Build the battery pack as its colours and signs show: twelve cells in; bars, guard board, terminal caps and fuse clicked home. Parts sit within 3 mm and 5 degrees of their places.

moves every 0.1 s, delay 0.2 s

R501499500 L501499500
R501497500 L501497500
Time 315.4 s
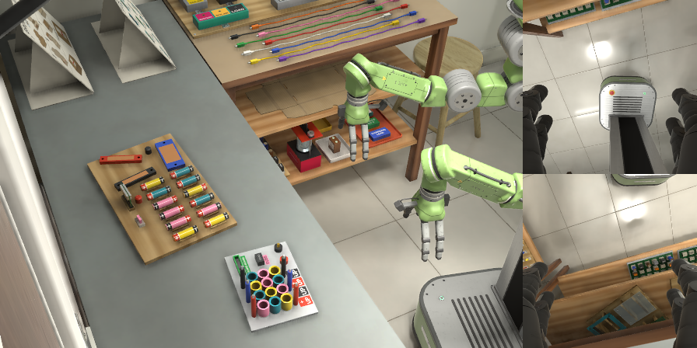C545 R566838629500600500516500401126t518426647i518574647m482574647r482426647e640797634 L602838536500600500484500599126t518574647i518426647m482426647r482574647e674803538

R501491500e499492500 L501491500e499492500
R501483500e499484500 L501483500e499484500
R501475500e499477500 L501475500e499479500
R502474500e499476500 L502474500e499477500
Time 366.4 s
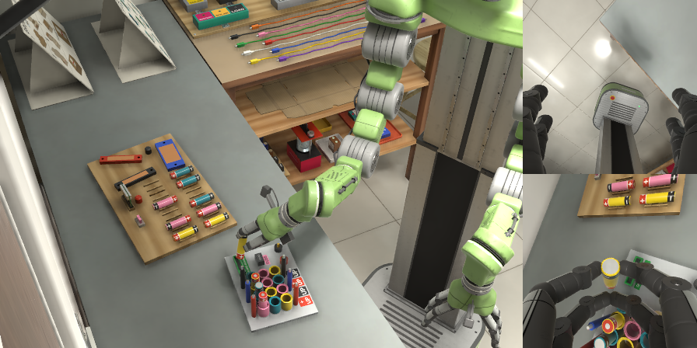C545 R493820512437575520561532573013t518486646i518516646m482505643r482495643e561797564 L605817452500600500407500536126t518574647i518426647m482426647r482574647e640780517

R527494467518489494500t500513494i500479491m500489495r500511495
R519496477513492495500t500512495i500482492m500492496r500508496
R511497488506495497500t500515493i500478490m500488494r500512494
R505498497502498499500t500510496i500484494m500494497r500506497
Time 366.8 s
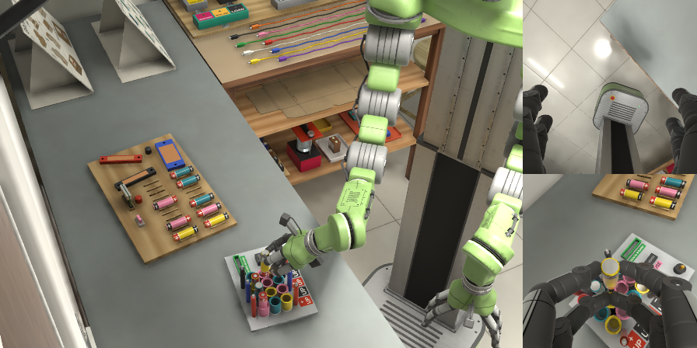C545 R505817496438572531548504588014t518486646i518516646m482506643r482494643e564787550 L606817452500600500407500536126t518574647i518426647m482426647r482574647e640780517

R501499501
R499499502499500500500
hold
hold
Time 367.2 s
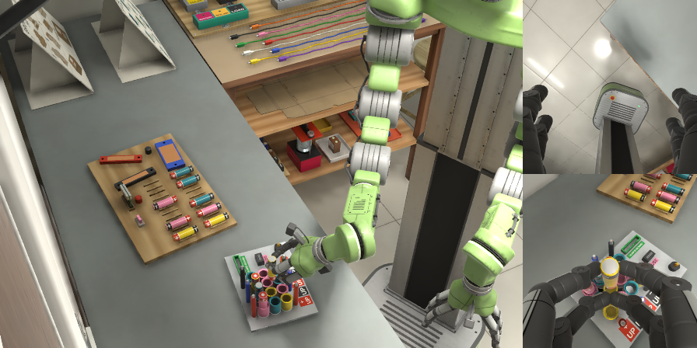C545 R507817494438572532545500589015t518485646i518516646m482506643r482494643e564786548 L606817452500600500407500536126t518574647i518426647m482426647r482574647e640779517

R500504501
R500508501
R500512502
R500514501
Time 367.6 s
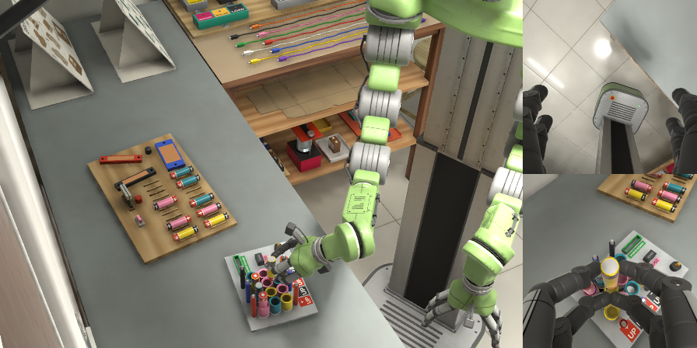C545 R507818494438572531545500589015t518485646i518516646m482506643r482494643e564787549 L606817452500600500407500536126t518574647i518426647m482426647r482574647e640779517

R500515502
R500513501
R500512501
R500512502
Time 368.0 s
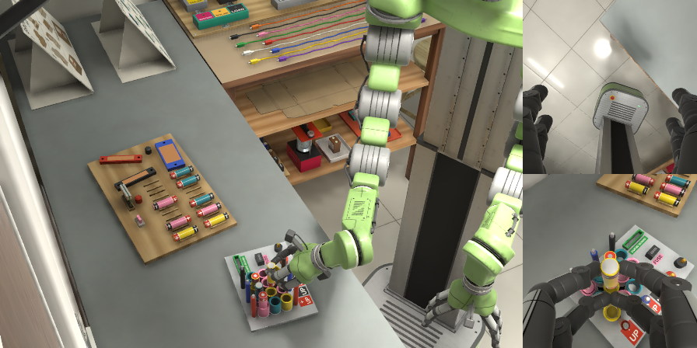C545 R507824494438572531545500589015t518485646i518516646m482506643r482494643e564788549 L606817452500600500407500536126t518574647i518426647m482426647r482574647e640779517

R500514502
R500515502
R500517501
R501518501
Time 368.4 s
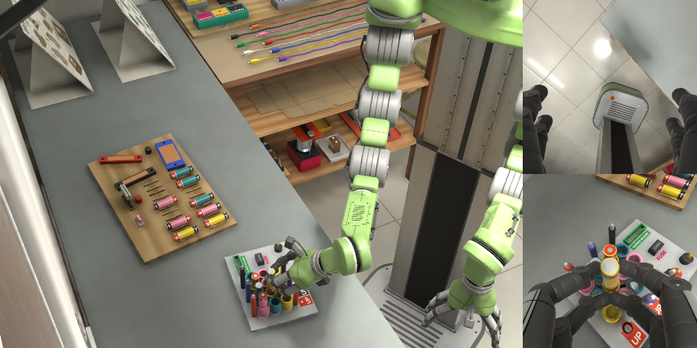C545 R507830494438572531545500589015t518485646i518516646m482506643r482494643e564790550 L606817452500600500407500536126t518574647i518426647m482426647r482574647e640779517

R501515502
R500510502
R500505502
hold
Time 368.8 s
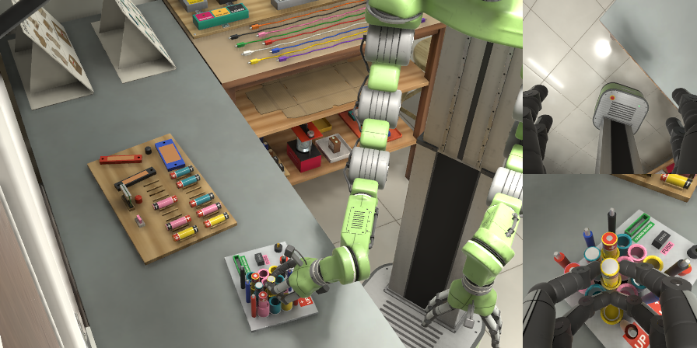C545 R507837494438572531545500589015t518485646i518516646m482506643r482494643e564791550 L606817452500600500407500536126t518574647i518426647m482426647r482574647e640779517

hold
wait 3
R499499502
hold
hold
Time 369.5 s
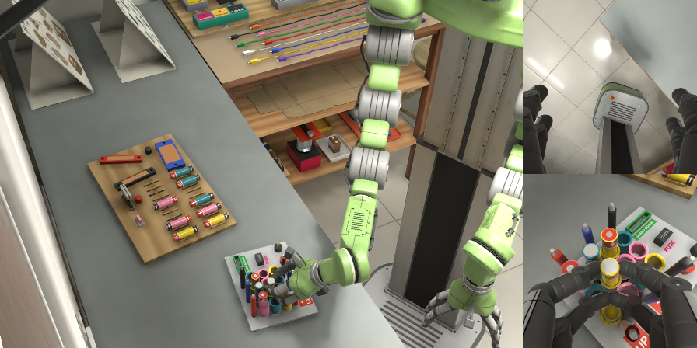C545 R507838494438572531545500589015t518485646i518516646m482506643r482494643e564791550 L606817452500600500407500536126t518574647i518426647m482426647r482574647e640779517

hold
R500500502t500506498i499492497m500497499r500503499
Rt500501500i500499500m500499500r500501500
Rt500499500i500501500m500501500r500499500
Rt500498500i500501500m500502500r500498500
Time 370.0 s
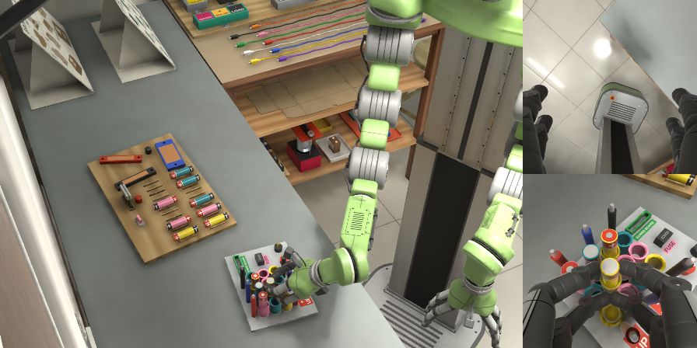C545 R507838494438572531545500589016t518485647i518517647m482506644r482494644e564792550 L606817452500600500407500536126t518574647i518426647m482426647r482574647e640779517

Rt500498500i500502500m500502500r500498500
Rt500497500i500502500m500503500r500497500
Rt500496499i500504499m500508501r500492501
Ri500502500m500510502r500490502
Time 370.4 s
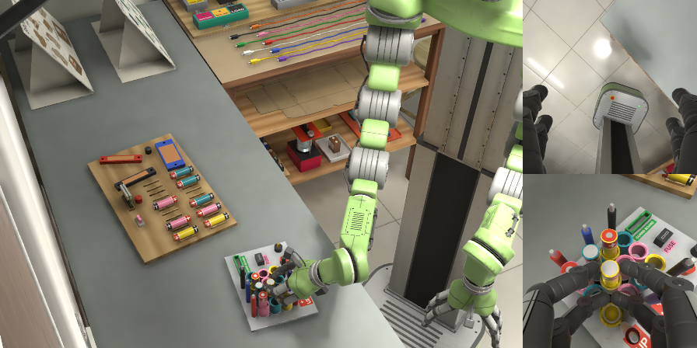C545 R507838494438572531545500589021t518482647i518519647m482509644r482491644e564792550 L606817452500600500407500536126t518574647i518426647m482426647r482574647e640779517

R501495501t500498500m500509502r500491502
R500488502m500506502r500494502
R498478503498501501500
R493472506495503502500m500502501r500498501
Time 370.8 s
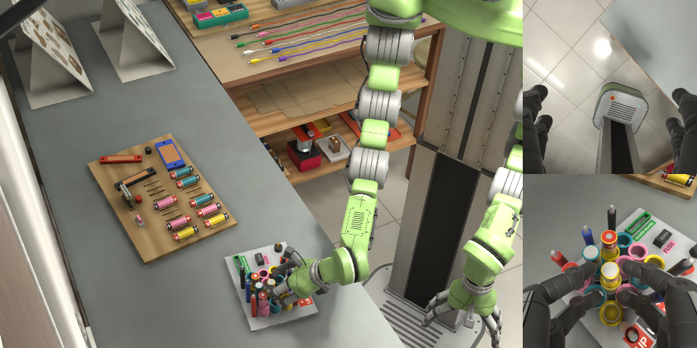C545 R507836494438572531545500589026t518479647i518521647m482518646r482481646e564791550 L606817452500600500407500536126t518574647i518426647m482426647r482574647e640779517

R480472512488507505500
R466478521479512507500
R454485530470517509500
R449491536464520510500
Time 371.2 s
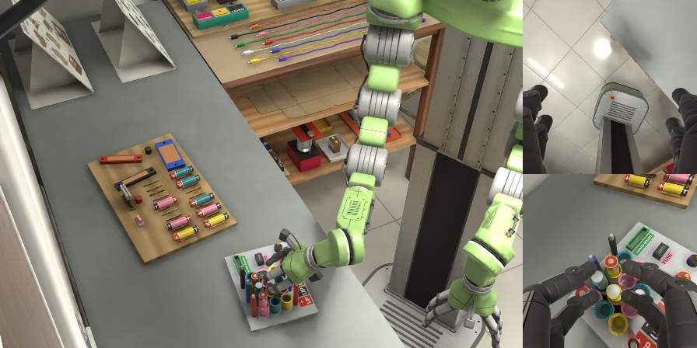C545 R499825498436573524553519583026t518479647i518521647m482520647r482480647e562793556 L606817452500600500407500536126t518574647i518426647m482426647r482574647e640779517

R450497540461522509500
R454502543460523507500
R461505547459523504500
R467506550458523503500
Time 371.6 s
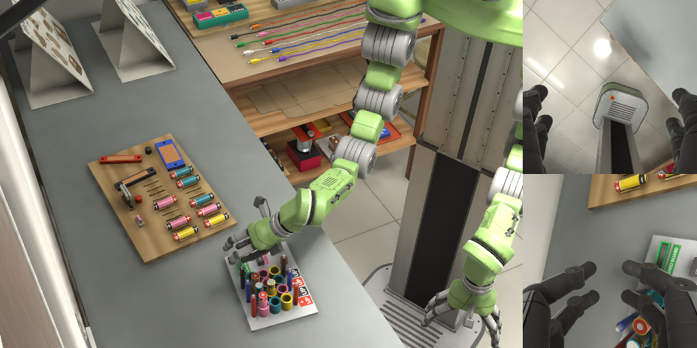C545 R478824513432574504569561540026t518479647i518521647m482520647r482480647e558802574 L605817453500600500407500536126t518574647i518426647m482426647r482574647e640779517

R474506552458523501500
R479507555458522498500
R485507558457522496500e524516541
R491508559458521494500
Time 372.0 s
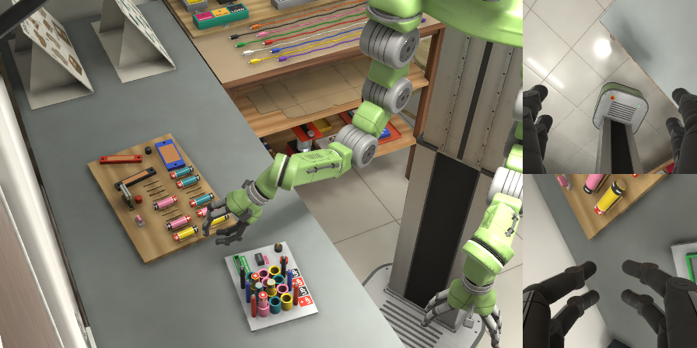C545 R465827534430569482571565475026t518479647i518521647m482520647r482480647e564810593 L605817453500600500407500536126t518574647i518426647m482426647r482574647e640779517

R497511558461519493500
R501514557463518492500
R505518554466516491500
R507518549470513491500
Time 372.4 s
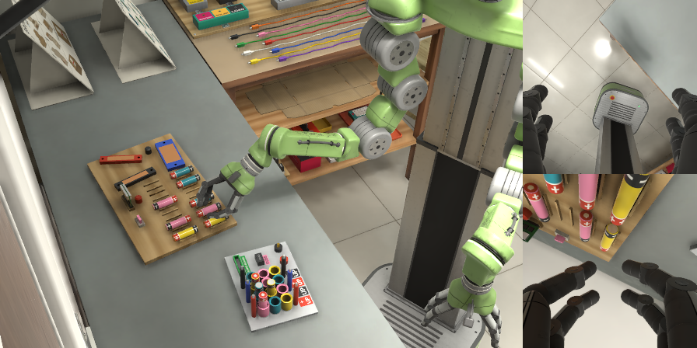C545 R463831558430561464562528427026t518479647i518521647m482520647r482480647e577814606 L605817453500600500407500536126t518574647i518426647m482426647r482574647e640780517

R506514538477510493500
R504509525485507495500
R502504512493503497500
R501501504498501499500
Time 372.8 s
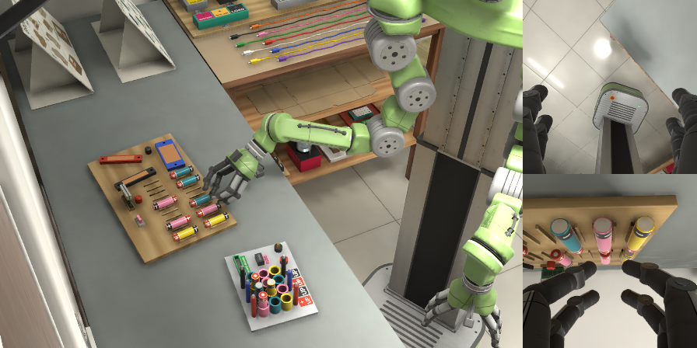C545 R465837574430554454551493414026t518479647i518521647m482520647r482480647e585815607 L606817453500600500407500536126t518574647i518426647m482426647r482574647e640780517

hold
hold
hold
hold
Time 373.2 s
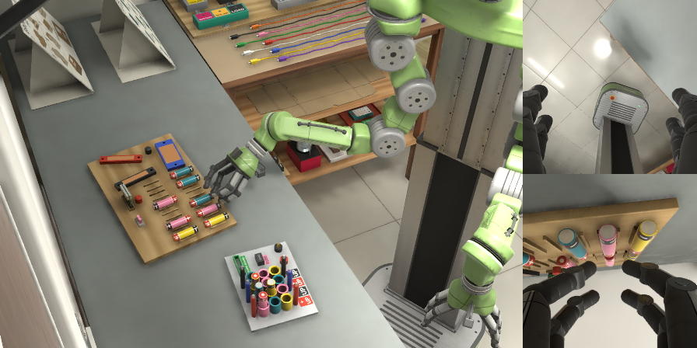C545 R465837575430554454550491414026t518479647i518521647m482520647r482480647e585815607 L605817453500600500407500536126t518574647i518426647m482426647r482574647e640780517

R501500500
hold
R501500500
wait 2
R501503501
R501507501
R501512501
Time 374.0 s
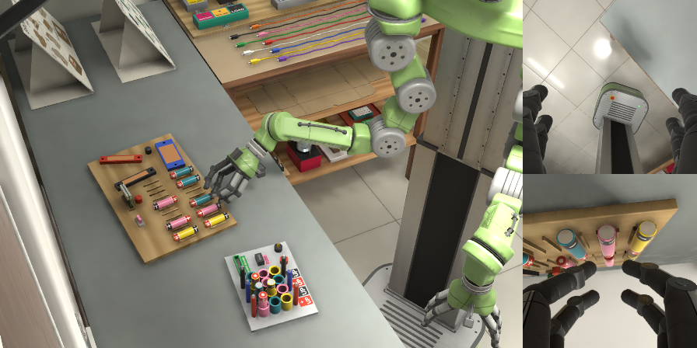C545 R465838575430554454550491414026t518479647i518521647m482520647r482480647e586815607 L605817453500600500407500536126t518574647i518426647m482426647r482574647e640780517

R500515500
R500516500
R501514501
R501509501
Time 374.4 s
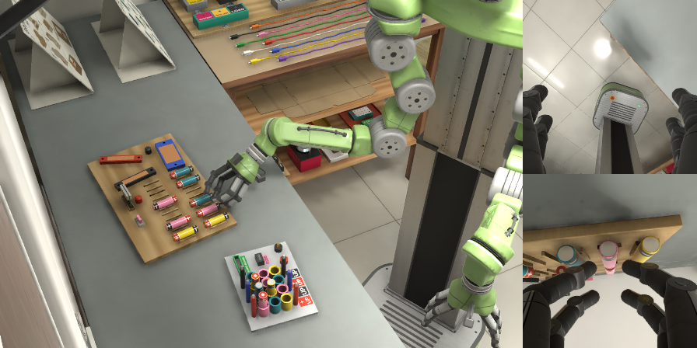C545 R465844574430554454550491414026t518479647i518521647m482520647r482480647e586815607 L605817453500600500407500536126t518574647i518426647m482426647r482574647e640780517

R501505501t500503500i500497500m500497500r500503500
Rt500509500i500495500m500495500r500505500
R501501500t500505500i500495500m500495500r500505500
Rt500506500i500494500m500495500r500505500
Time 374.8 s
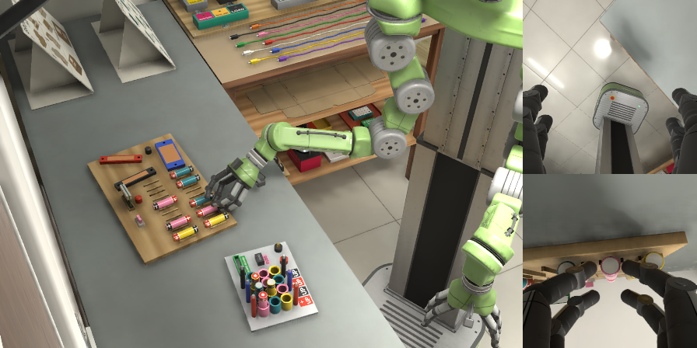C545 R465847575430554454550491414021t518482647i518519647m482518647r482482647e586816607 L605817453500600500407500536126t518574647i518426647m482426647r482574647e640780517

Rt500501500i500500499m500495500r500505500
R500500501t500506498i500492497m500494498r500507498
Rt501516493i500478490m500481491r500519491
Rt501521490i500470486m500475486r500525486
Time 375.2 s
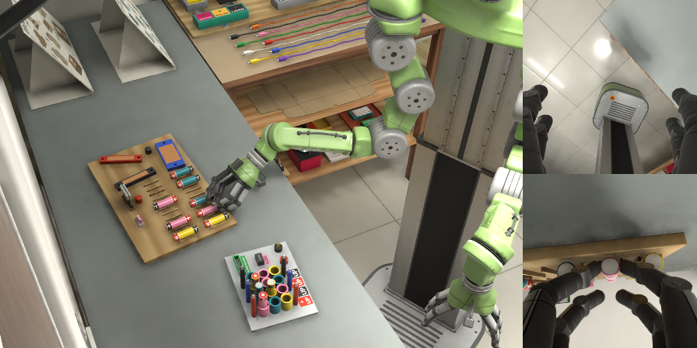C545 R465847574430554454550492414017t518485647i518518647m482512646r482488647e586816607 L606817453500600500407500536126t518574647i518426647m482426647r482574647e640780517

Rt500520490i500469485
Rt500520490i500468484m500481489r500519489
Rt500517492i500472487m500484492r500516492
R500499501t500516493i500473488m500486493r500514493
R500495501t500518492i500470486m500483491r500517491
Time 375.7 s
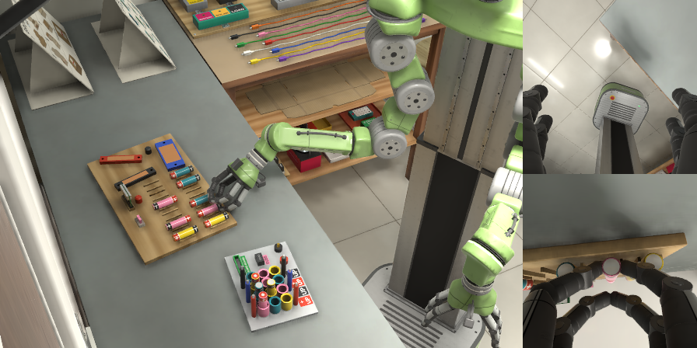C545 R465847574430554454550491414014t518487646i518517647m482505643r482495643e586816607 L606817452500600500407500536126t518574647i518426647m482426647r482574647e640780517

R501489499499500499500t500512495i500478491m500491496r500510496
R502481492494502495500t500510496i500482493m500494497r500506497
R504476482489504489500t500509497i500485495m500496499r500504499
R507475468483506480500t500511496i500484494m500495498r500506498
R510476456478509472500t500513494i500481492m500492496r500508496
